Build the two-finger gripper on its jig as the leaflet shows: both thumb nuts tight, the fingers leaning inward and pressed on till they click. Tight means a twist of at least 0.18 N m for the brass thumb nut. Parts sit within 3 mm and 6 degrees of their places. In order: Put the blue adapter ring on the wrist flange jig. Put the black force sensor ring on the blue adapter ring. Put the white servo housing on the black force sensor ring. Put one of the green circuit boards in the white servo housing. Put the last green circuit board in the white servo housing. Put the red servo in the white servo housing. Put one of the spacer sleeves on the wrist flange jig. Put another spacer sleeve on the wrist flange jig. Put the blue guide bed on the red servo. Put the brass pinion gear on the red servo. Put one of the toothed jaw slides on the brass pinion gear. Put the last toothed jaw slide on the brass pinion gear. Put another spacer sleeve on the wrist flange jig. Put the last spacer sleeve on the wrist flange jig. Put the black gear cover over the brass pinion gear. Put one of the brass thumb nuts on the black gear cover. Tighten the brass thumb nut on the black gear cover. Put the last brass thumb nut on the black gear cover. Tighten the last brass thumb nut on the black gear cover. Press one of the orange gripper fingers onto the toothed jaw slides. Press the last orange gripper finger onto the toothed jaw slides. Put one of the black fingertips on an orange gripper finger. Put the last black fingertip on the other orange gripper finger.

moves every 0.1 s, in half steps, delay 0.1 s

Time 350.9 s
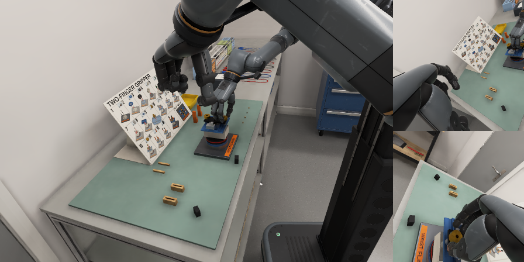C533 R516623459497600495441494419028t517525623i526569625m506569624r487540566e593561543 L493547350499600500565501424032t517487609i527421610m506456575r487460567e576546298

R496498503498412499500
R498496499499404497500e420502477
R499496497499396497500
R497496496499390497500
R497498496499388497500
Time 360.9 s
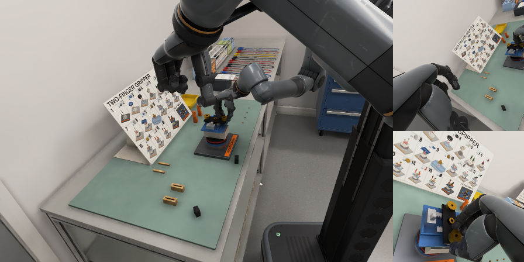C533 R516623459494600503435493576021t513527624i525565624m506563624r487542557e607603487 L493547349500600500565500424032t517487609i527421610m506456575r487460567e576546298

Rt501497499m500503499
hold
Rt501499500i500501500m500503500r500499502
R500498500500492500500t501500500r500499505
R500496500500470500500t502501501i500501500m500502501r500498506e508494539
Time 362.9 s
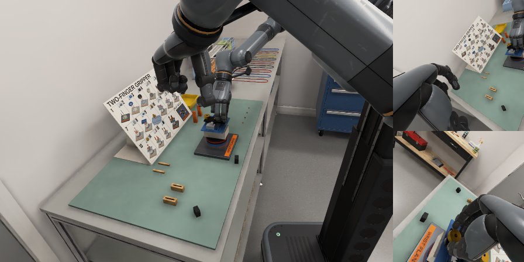C533 R515623459499600493462493408022t517526624i525565625m506563625r487540567e588556544 L493547350500600500565500424032t517487609i527421610m506456575r487460567e576546298

Ri500499500m500495500
Rt500501500m500499500
Rt501510498i500496499m500496498r500500499
Rt502518495i499491497m500493496r500500497
Rt501516496
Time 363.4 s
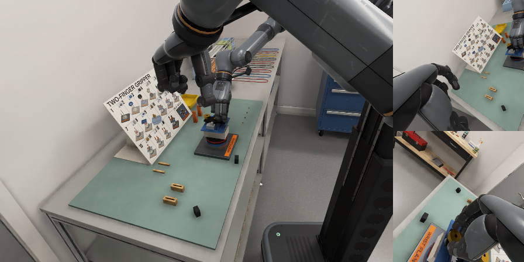C533 R515623459499600493461493408018t517527623i525563625m506559624r487540566e588556544 L493547350500600500565500424032t517487609i527421610m506456575r487460567e576546298

R500500500t501517495i499490497m500492496r500500497
R500500500500518500500t502517495r500500497
R500500500500542500500t502518495r500500497
R501500498500562500500t502519494i499489496m500492496r500500497e566568479
R503500499500576500500t503522493i499488496m500491496r500500497e589608450
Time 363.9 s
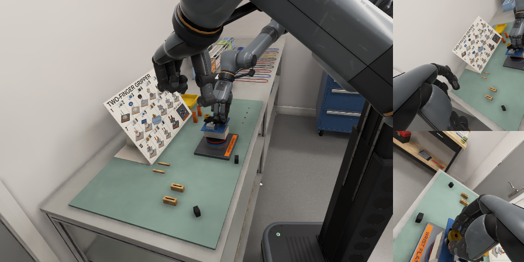C533 R515623459498600494443494418016t516528623i525563624m506559624r487540561e591558544 L493547350500600500565500424032t517487609i527421610m506456575r487460567e576546298

R503500499499590502500t505525491i499488495m500490495
R500500500501600503500i499487496m500489495r500501498
R501500498502606501500t506524492
R501500498500610500500r500501499
R499500497500610500500e501578369
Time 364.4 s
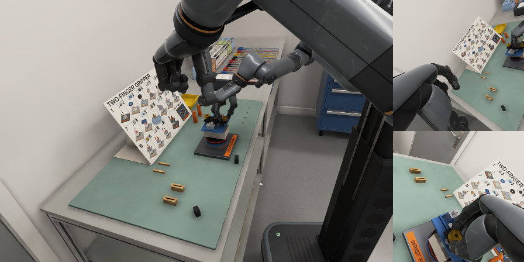C533 R516623459493600497400493503015t515529623i525562624m506559624r487541558e614593515 L493547350500600500565500424032t517487609i527421610m506456575r487460567e576546298

R499500497502608501500i499487495r500501499
R499500497503598499500t504515496i499492497m500493497
R500498496501580498500t501503500i500499500m500499500r500499500
R500498496502554501500t501500500i500501500m500501500r500499501
R499500497502526501500t501499499i500502500m500501499
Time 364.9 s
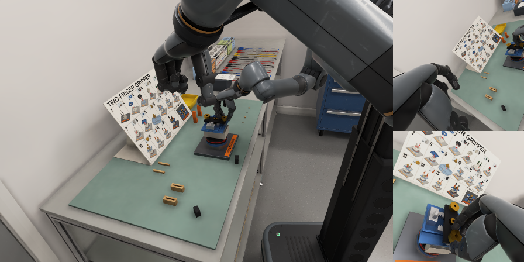C533 R515623459493600503431493572018t514527623i525563625m506560625r487541557e609603489 L493547349500600500565500424032t517487609i527421610m506456575r487460567e576546298

R501500498t501499499i500503500m500501499
Rt501498500i500503500m500501500
Rt501497500i500504500m500503500
R499498497501492498500e498500513
R500496500500474500500t501500500m500503500r500500501e505496536
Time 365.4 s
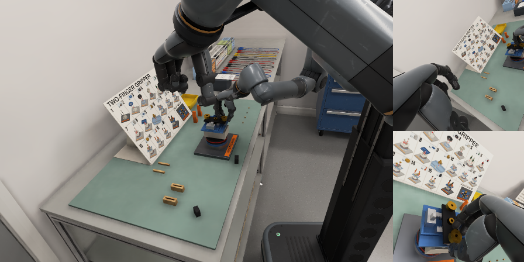C533 R515623459494600504434493574026t515524623i525568624m506564624r487541558e607603486 L493547350500600500565501424032t517487609i527421610m506456575r487460567e576546298

R499496502498452499500m500504500r500499504
R501498503498426499500t501501501r500499506
R501500503500410500500t501501501r500499506e529460610
R501500503500406500500r500500504
R501498503498404499500r500500503
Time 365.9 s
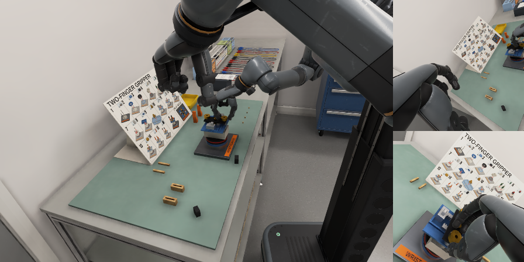C533 R515623459493600500401493515027t516525624i525568624m506568624r487540565e613596510 L493547350499600500565501424032t517487609i527421610m506456575r487460567e576546298

R499500502497404501500e489422619
R498500499497404501500
R497498501498404499500
R499498502498404499500
R496498503498408499500
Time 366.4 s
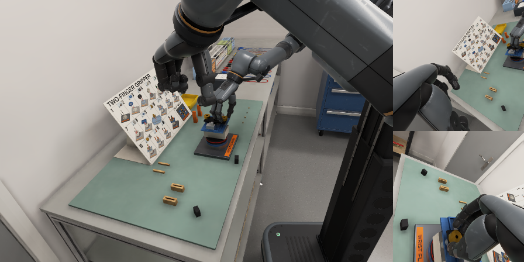C533 R516623459496600495422494438027t516525624i525568624m506568624r487540566e605577534 L493547350499600500565501424032t517487609i527421610m506456575r487460567e576546298

R496498503498418499500e421418535
R496500503498432499500
R497502501498450499500t500504500i500497500m500497500
R500500500498474499500t500505500i500496500m500496500
R500500500498492499500t500501500i500496500m500496500
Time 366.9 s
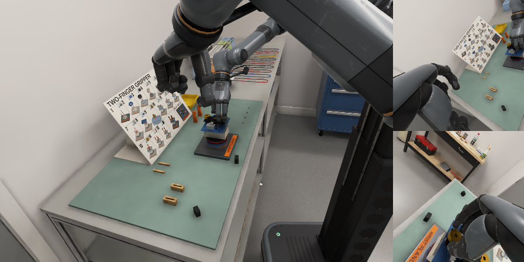C533 R515623459500600494473494404024t517526624i525567625m506567624r487540566e587559543 L493547349500600500565500424032t517487609i527421610m506456575r487460567e576546298

Ri500496500m500496500
Ri500495500m500496500
Ri500501500m500496500
Rt501502500i500499500m500501500
Rt501513497i500494498m500497498r500500499
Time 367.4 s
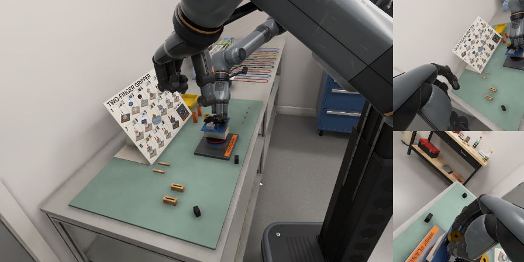C533 R515623459500600493474493404021t516525624i525564625m506562625r487540566e586559542 L493547349500600500565501424032t517487609i527421610m506456575r487460567e576546298

Rt502521494i499490497m500493497r500500497
Rt501517496i499492498m500494498
R500498500500504500500t502518495i499490497m500493497r500500497
R500500500500524500500t502519495r500500497
R500500500500546500500m500492497r500500497
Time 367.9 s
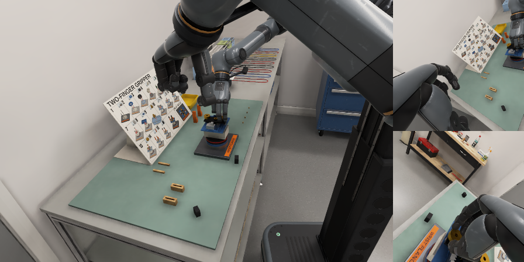C533 R515623460500600493467493406017t516528624i525563625m506560623r487540562e588559543 L493547350500600500565500424032t517487609i527421610m506456575r487460567e576546298

R501500498502566501500t503520493i499489496r500500497e556536494
R501500498502580501500t504523492i499487495m500491496r500500497
R501500498499590502500t505525491i499487495
R498500499499600502500t507526491i499486495m500489495r500501498
R498500499499604502500i499487496
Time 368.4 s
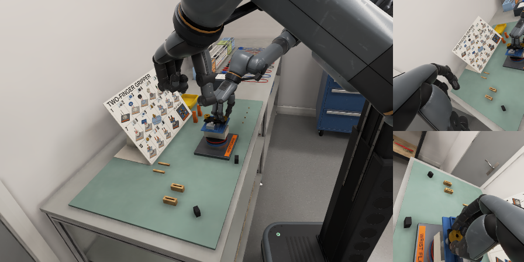C533 R516624459496600495416494446015t513529623i525562624m506560624r487540558e602571538 L493547350500600500565500424032t517487609i527421610m506456575r487460567e576546298

R500500500502604501500r500501499
R500498500502590501500r500501499
R499500502502568501500
R499500502500542500500
Rt510526491i499487495r500501500
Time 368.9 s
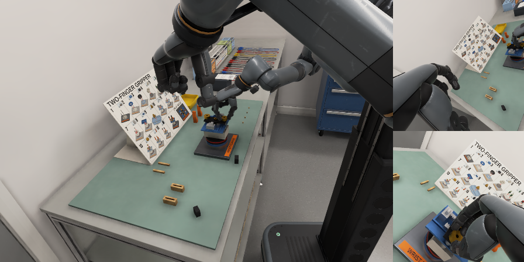C533 R516624459492600499403493522015t512529623i525561625m506561624r487542557e613595511 L493547349500600500565500424032t517487609i527421610m506456575r487460567e576546298

R501498503501504498500
hold
hold
R499500497500514500500
R499500497500528500500
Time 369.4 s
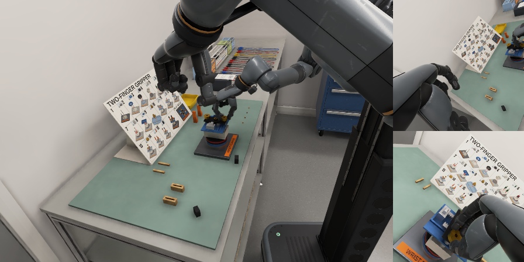C533 R516624459493600500405494529015t514529623i525562624m506559623r486543557e612598507 L493547350500600500565500424032t517487609i527421610m506456575r487460567e576546298

R500498496500530500500t510526490m500491496
R500500496500524500500
R499500497500514500500
hold
hold
